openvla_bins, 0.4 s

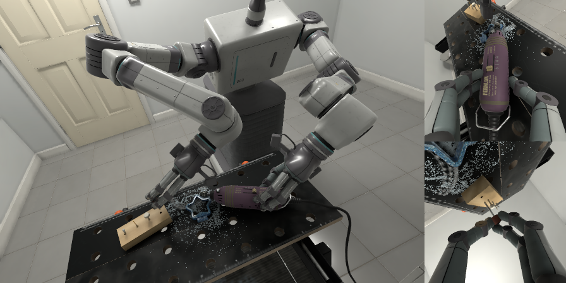R -133 130 495, -68 73 1, 13 14 -98, 0, tips 0 -9 145, 12 12 147, -12 1 144. L 119 124 503, -60 70 38, 25 -29 92, 42, tips 0 30 145, 12 -28 146, -12 -30 146. Camera 466, -16 -76 -63

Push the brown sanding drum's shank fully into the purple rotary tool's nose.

128 128 128 128 128 128 0 128 128 128 128 128 128 128 128 128 128 128 128 128 128 128 55 128 128 128 128 128 128 128 128 128
